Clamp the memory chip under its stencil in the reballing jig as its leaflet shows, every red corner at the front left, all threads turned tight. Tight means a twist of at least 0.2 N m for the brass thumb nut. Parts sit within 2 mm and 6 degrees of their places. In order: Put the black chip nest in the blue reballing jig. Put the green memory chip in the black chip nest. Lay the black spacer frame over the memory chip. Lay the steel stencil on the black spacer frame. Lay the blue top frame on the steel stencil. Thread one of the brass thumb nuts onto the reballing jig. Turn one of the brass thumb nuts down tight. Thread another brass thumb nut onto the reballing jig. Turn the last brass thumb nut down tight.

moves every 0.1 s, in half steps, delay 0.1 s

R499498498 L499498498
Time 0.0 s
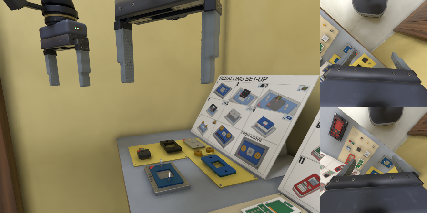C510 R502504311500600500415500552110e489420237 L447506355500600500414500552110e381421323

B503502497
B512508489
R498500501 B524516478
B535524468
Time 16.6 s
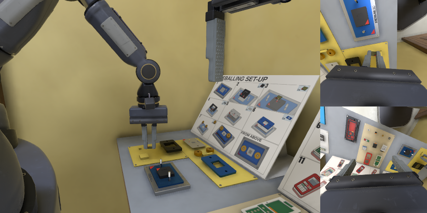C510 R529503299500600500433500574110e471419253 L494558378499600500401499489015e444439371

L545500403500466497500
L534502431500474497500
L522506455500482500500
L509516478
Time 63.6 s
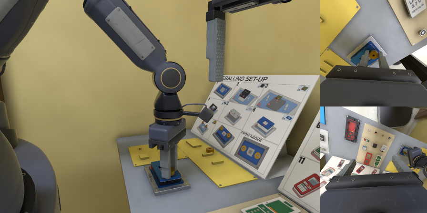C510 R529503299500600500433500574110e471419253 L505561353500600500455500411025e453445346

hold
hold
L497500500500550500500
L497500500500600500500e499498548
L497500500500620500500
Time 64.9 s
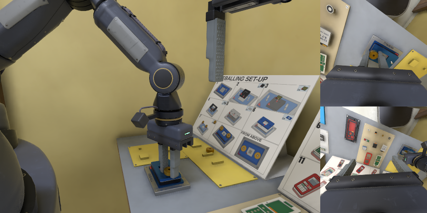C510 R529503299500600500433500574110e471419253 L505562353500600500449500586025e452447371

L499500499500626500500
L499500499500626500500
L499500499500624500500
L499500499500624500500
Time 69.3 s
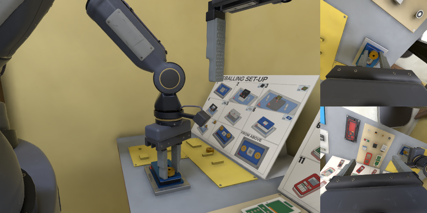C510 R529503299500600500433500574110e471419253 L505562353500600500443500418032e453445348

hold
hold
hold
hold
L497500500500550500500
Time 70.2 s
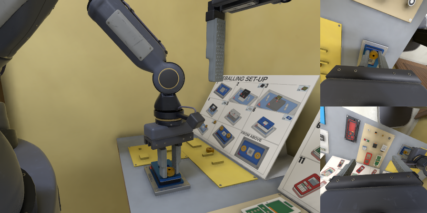C510 R529503299500600500433500574110e471419253 L505562353500600500404500471025e453444355

L499500501500622500500
L499500501499622501500
L499500501499622501500
L499500501500624500500
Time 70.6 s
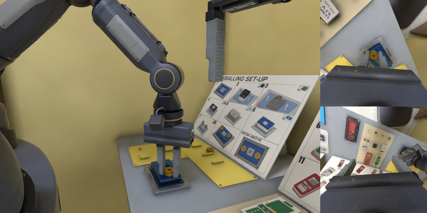C510 R529503299500600500433500574110e471419253 L505562353500600500417500556025e452446367

L499500501500626500500
L500500500500624500500
L500500500500620500500
L500500500500622500500
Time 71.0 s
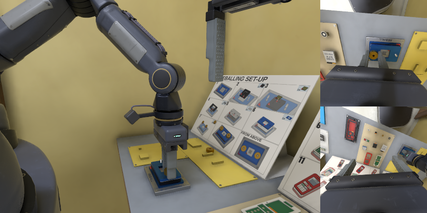C510 R529503299500600500433500574110e471419253 L505562353500600500493500600025e452450376

L500500500500622500500
L500500500500624500500e499528545
L500500500500624500500
L499500499500626500500
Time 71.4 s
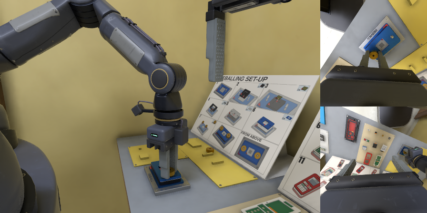C510 R529503299500600500433500574110e471419253 L505562353500600501573500568025e452455385

L499500499500624500500
L499500499500622500500
L499500499499624501500
L499500499499622501500
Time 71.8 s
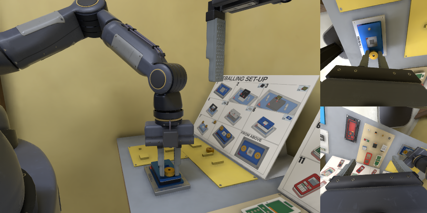C510 R529503299500600500433500574110e471419253 L505562353500600501599500486025e452460391

L499500499500626500500e500536533
L499500499500626500500
L499500499500614500510
L499500499500574500507
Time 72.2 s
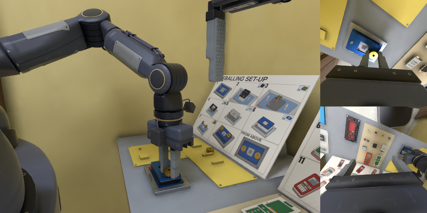C510 R529503299500600500433500574110e471419253 L505562353500600500551500414025e452466397

L497500500500528500500
hold
hold
hold
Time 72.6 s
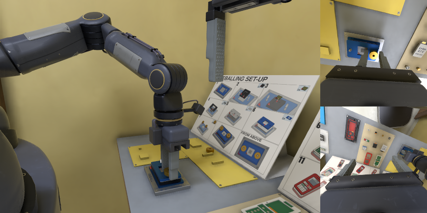C510 R529504299500600500433500574110e471419253 L505562353500600500540500408032e452467397

L497498497500492500500
L497498497500452500500
L497498500500410500500
L499498501500388500500
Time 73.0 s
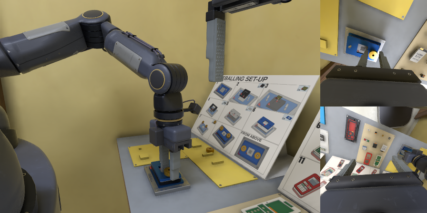C510 R529503299500600500433500574110e471419253 L505562353500600500568500427032e452465395

L499498501499384499500e501480482
L497498500499382499500
L497500500500384500500
L497498500500384500500
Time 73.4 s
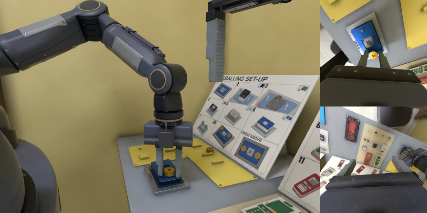C510 R529503299500600500433500574110e471419253 L505562353500600500600500502032e452460390

L497498500500384500500
L497498500500384500500
L499498501500382500500e502480472
L497498500500384500500
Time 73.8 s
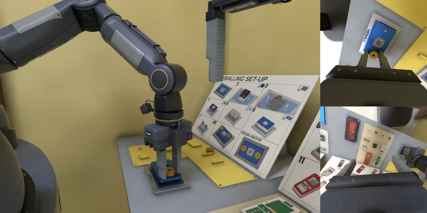C510 R529503299500600500433500574110e471419253 L505562353500600500565500576032e452454384

L497498500500382500500
L499498499500384500500
L497498500499384499500
L497498500500384500500
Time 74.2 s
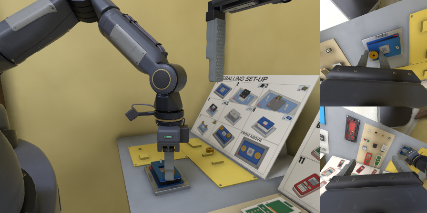C510 R529504299500600500433500574110e471419253 L505562353500600500485500599032e452450376

L497498500500386500500
L499498499500382500500e501486460
L497498500501382499500
L499498501501384499500
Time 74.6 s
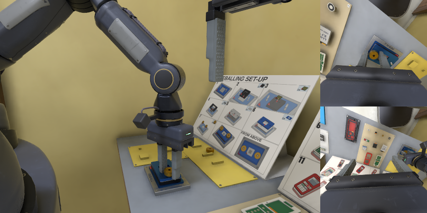C510 R529503299500600500433500574110e471419253 L505562353500600500416500555032e453447367

L497498500500384500500
L497500500499384499500
L497500500499384499500
L497498500500384500500e501496457
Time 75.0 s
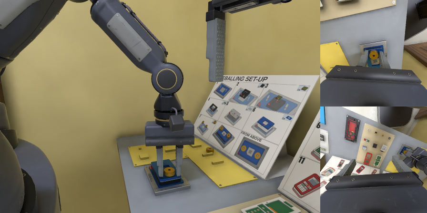C510 R529503299500600500433500574110e471419253 L505562353500600500404500474032e453445357

L497498500500392500468
L497498500500432500500
hold
hold
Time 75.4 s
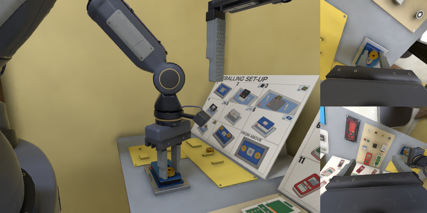C510 R529503299500600500433500574110e471419253 L505562353500600500429500429032e453444351

hold
hold
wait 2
L497500500501550499500
L497500500501598499500
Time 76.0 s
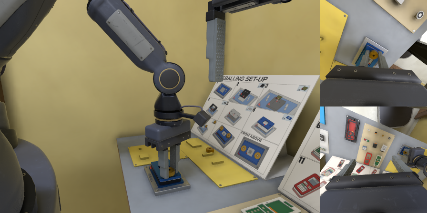C510 R529503299500600500433500574110e471419253 L505562353500600500427500431025e453444353

L497500500500622500500
L497500500500622500500
L497500500500624500500
L497500500500624500500e501514558
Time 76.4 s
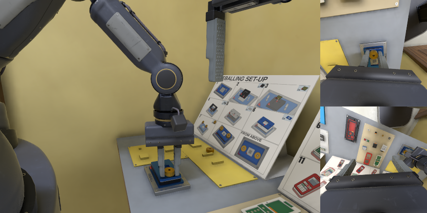C510 R529503299500600500433500574110e471419253 L505562353500600500401500512025e453445362

L497500500499624501500
L497500500499624501500
L499500499500622500500
L499500499500624500500
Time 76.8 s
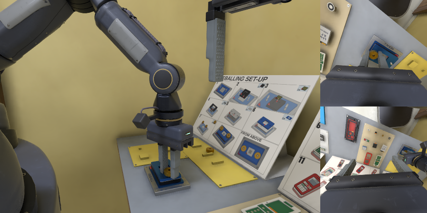C510 R529503299500600500433500574110e471419253 L505562353500600500447500585025e452448373

L499500499500624500500
L499500499500624500500
L499500499500624500500
L499500499500624500500
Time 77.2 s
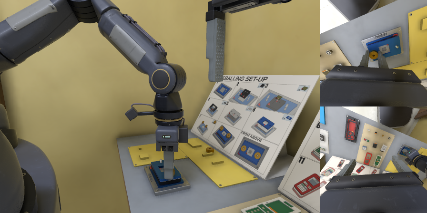C510 R529503299500600500433500574110e471419253 L505562353500600500533500594025e452453382

L499500499500624500500e499530543
L499500499500620500500
L499500499500614500500
L499500499500604500500
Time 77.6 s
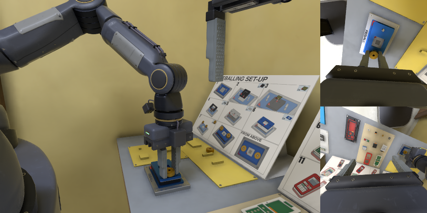C510 R529503299500600500433500574110e471419253 L505562353500600500594500534025e452458389

L499500501500592500500
L499500501499580499500
L499500501499570499500
L499500501500558500500
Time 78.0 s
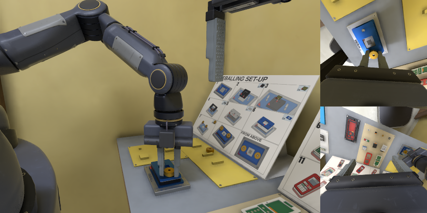C510 R529503299500600500433500574110e471419253 L505562353500600500596500472025e452462393

L499500499500536500500
hold
hold
L499500499500516500500
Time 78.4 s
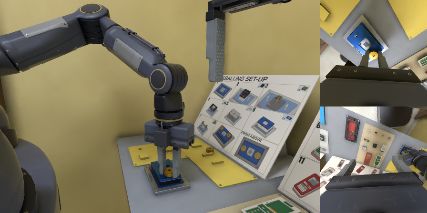C510 R529503299500600500433500574110e471419253 L505562353500600500588500453025e452463394

L499500499500530500500e499512510
L497500500500524500500
hold
hold
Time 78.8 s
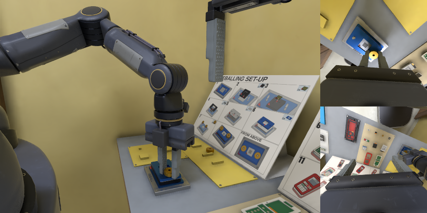C510 R529503299500600500433500574110e471419253 L505562353499600500581501441025e452464395

L500500500499516499500
L500500500499530499500
L499500499501522499500
L499498499501508499500
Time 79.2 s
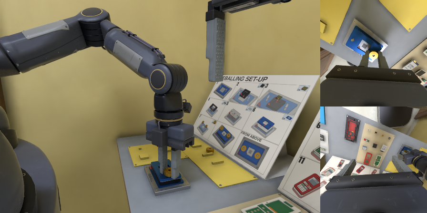C510 R529503299500600500433500574110e471419253 L505562353500600500573500431025e452465395

hold
hold
L499498499500500500510
hold
hold
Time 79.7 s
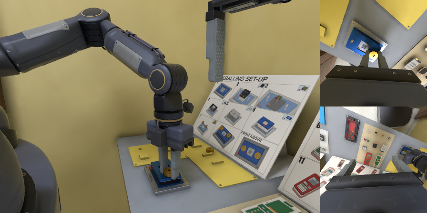C510 R529503299500600500433500574110e471419253 L505562353500600500572500431030e452465395

hold
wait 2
L496500502500500500465
hold
hold
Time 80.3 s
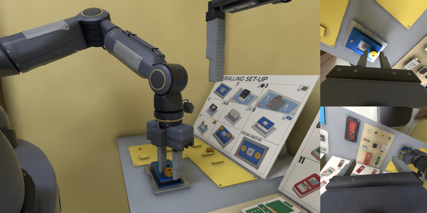C510 R529503299500600500433500574110e471419253 L505562353500600500572500431034e452465395

hold
hold
hold
L500498500500512500500
L500498500500530500500
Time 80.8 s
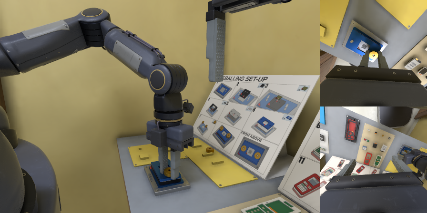C510 R529503299500600500433500574110e471419253 L505562353500600500572500430025e452465395

L499498499499532499500
L499498499499520499500
hold
hold
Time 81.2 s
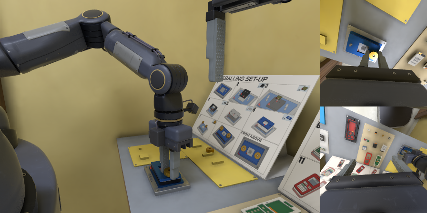C510 R529503299500600500433500574110e471419253 L505562353500600500559500419025e452466396

L497498500500518500500
L497498500500530500500
L497498500500524500500
hold
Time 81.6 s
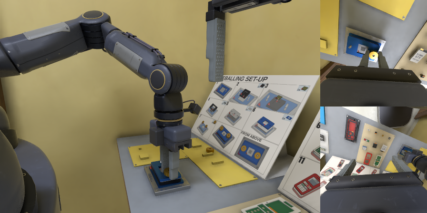C510 R529503299500600500433500574110e471419253 L505562353500600500549500413025e452467397

hold
L499498499500510500500
L499498499500518500500
L499498499501516499500
